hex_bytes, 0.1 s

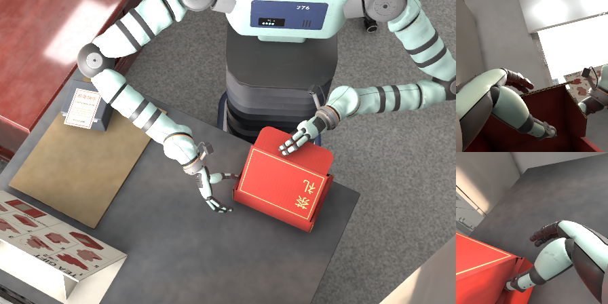R 9 1556 594, 88 48 -3, -22 36 -91, 72, tips 16 -4 104, 18 81 106, 4 80 106. L 143 1445 684, -80 49 -35, 16 73 66, 70, tips 13 2 104, 18 -81 105, 4 -81 105. Base. Camera 2420, 0 91 42, 100 0 0

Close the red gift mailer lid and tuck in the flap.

8077FD7F680080080024F7F37FF8018008008008008008008008008008008008002038008008008008008007F4808800800800800
